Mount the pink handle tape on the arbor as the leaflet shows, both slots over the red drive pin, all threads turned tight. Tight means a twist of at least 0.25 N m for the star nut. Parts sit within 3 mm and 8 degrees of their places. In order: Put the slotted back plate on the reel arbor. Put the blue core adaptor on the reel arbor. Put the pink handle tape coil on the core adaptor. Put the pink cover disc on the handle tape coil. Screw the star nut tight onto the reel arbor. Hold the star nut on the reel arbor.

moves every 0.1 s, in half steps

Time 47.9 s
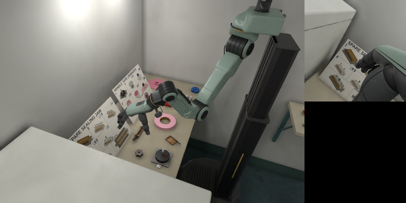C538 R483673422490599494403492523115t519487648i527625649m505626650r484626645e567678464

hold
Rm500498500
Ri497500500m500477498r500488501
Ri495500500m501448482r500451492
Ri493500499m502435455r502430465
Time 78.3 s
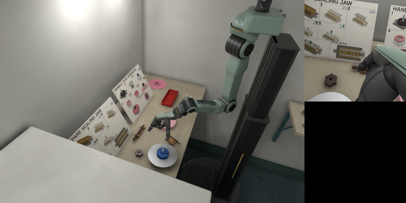C538 R514726467476589461416501555080t520487647i519620650m508553589r487549579e629704514

R472488569508480497500
R478494569505478498500
R482498571505478498500
R487502573503480499500
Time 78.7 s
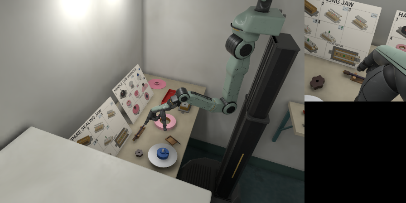C538 R510724483484591461408501540080t520487647i519620650m508553589r487549579e628704510

R496508573500480500500
R501510572500480500500
R506514575501478498500
R512518577501476498500
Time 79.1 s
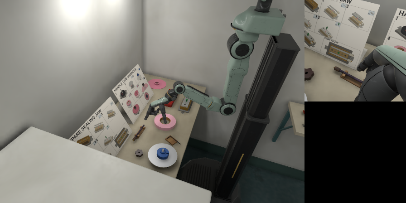C538 R511727499492590458403502523080t520487647i519620650m508553589r487549579e627704507

R520522579503476497500
R527528582507476499500
R538534582510474498500
R544536578513474499500
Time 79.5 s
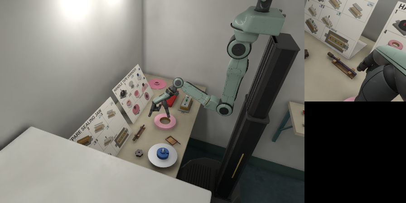C538 R519734517500592462400502504080t520487647i519620650m508553589r487549579e624704506

R546540573513476501500
R551544568513478501500
R547540558510480502500
R532528541508486501500
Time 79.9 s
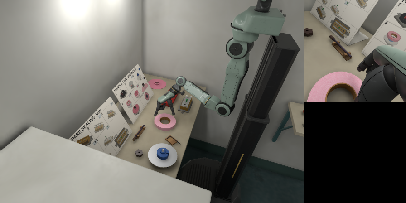C538 R529742531503595469401499489080t520487647i519620650m508553589r487549579e624704505

R519516521
R508508508503498499500
R502502501503498499500
hold
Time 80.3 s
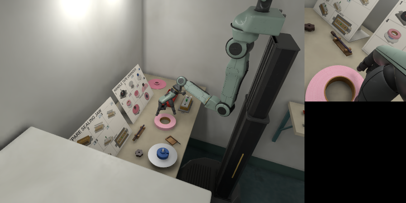C538 R531744533504596471401500487080t520487647i519620650m508553589r487549579e624704505

hold
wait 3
Rt500498499i501509497m500500503r500500501
Rt500488495i503515494m499511522r499502510
Rt498479489i505526486m497546544r497521542
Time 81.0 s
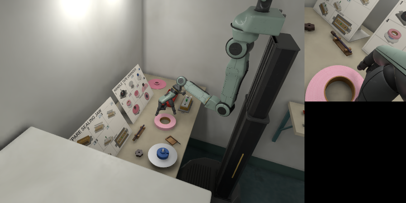C538 R531744533504596471401500487086t520484646i521626648m506554595r487549582e624704505

Rt501474483i505528480m499587538r494572553
Rt498481485i501518484m501586519r495602531
Rt500490489i501509490m499560494r500584503
Rt500496494i501504495m499525492r502543487
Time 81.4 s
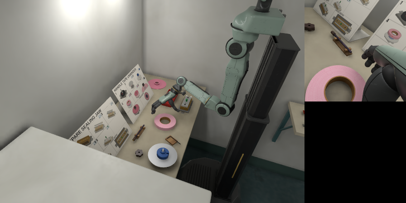C538 R531744533504596471401500487115t519458629i527654629m507644632r481642630e624704505

Rm498512494r502514492
R500502500t500500499i501498501m499502500r501502500
R501508494i500499501m499500500
R500516485t500504503i500497502m500498501
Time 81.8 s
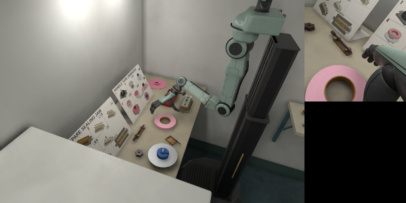C538 R531744533504596471401500487115t519457626i527653628m505654629r484654625e624704505

R501526474t500503502m500499502
R501538468t500503502i500498501m500499500
R502542470t500501500i500501500m500500501
R503542479i500500501m500499500
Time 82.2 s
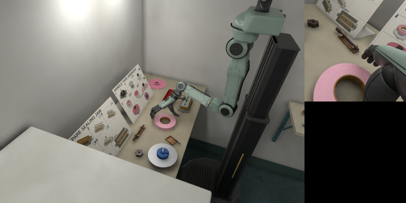C538 R531752527504596471401500487115t519460628i527652629m505653629r484653626e628704502

R501532487m500500501
R501522494
R499512497t501499500
hold
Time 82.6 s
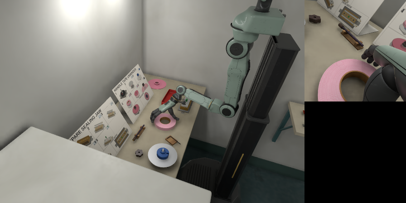C538 R531757525504596471401500487115t519461629i527652630m505653630r484653626e629704502

hold
Rt500501501i500499501m500499501r500499501
Rt500504505i500495504m500495504r500496504
Rt500508508i500492507m500492507r500492507
Rt500511508i500489509m500489509r500490509
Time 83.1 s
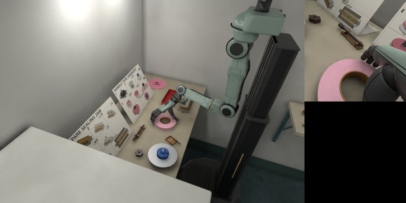C538 R531757525504596471401500487115t520463633i527647633m505648634r484649629e629704502

Rt500508506i500489509m500489509r500489509
Rt500499499i500491507r500489508
R501502498t499502500i500498500m500500498r500497502
Rt499503501
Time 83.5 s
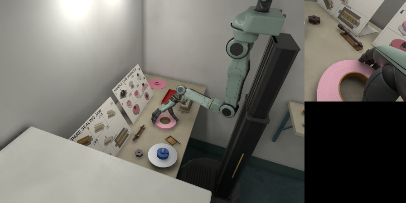C538 R531757525503596471401500487115t520464634i527640640m505641641r484637639e629704502

Rt500510506i500497500m500499499r499500500
Rt500509506i500497502m500496503r500497502
Rt500507504m500496503
Rt499505502i500495502m500496502r500499500
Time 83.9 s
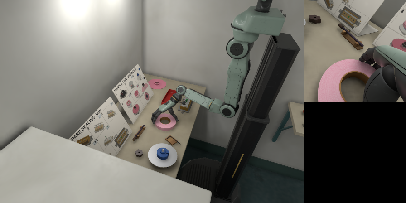C538 R531757525504596471401500487115t521469637i527642639m505643639r484637639e629704502

Rt499505502i500494502m500495501r500498501
Rt498505503i500494503m500495502
hold
Rt498506503i500493504m500494502r500496501
hold
Rt498508503i499492503m500493502
Rt498509504r501497501
Rt498510504i500491503
R500494500
R498484499t498511505i500490504m501492502
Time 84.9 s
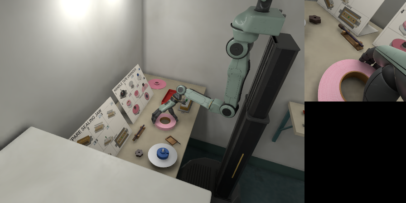C538 R531756525504596471401500487115t520470638i527642639m505643640r484637639e629704502

R489468491500504500500
R479454478500506500500t498513505r501496502
R467448461502508501500t499514506i499489505
R455450443502512501500
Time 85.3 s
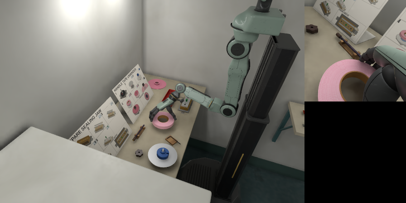C538 R525747518503596472400500492115t520470638i527641639m505643640r484637639e630704503

R456456430501514498500t499515506i499488505m500491502r500494502
R463458425502514496500
R475460423502516496500t499517507i499487505m500490503r501493502
R486462422503518499500
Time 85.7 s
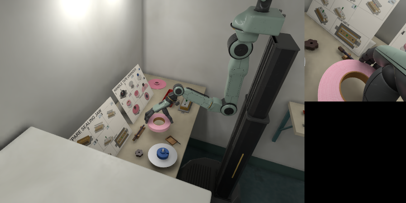C538 R518739502502596473400504504115t520470638i527641639m505642640r483636640e629704506

R494466421502520501500t498519507i500486505
R494468421500520504500
R492468420498518505500t498521508m501490503
R494468414497516507500t498521508i499485506m500489503
